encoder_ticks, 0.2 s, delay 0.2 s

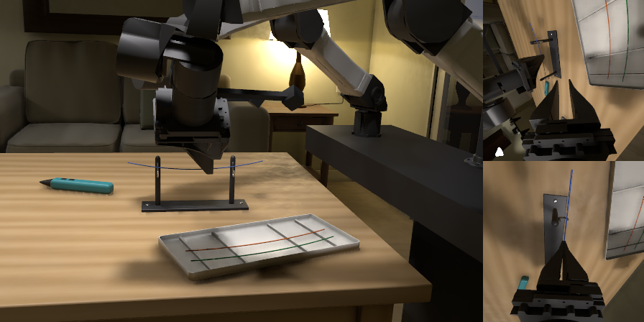R joints 22 57 50 70 85 26, 477 -93 82, 1 9 -100, 6 99 10, 1. L joints 13 54 49 67 49 15, 498 77 157, -2 -66 -75, 2 75 -67, 20. Camera 645 825 329, -23 -94 -24, -97 23 4
2301,2701,2619,2844,3016,2342,1,2195,2665,2605,2814,2608,2214,20

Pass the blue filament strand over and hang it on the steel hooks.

2299,2707,2650,2808,3016,2341,16,2195,2665,2605,2814,2608,2214,20
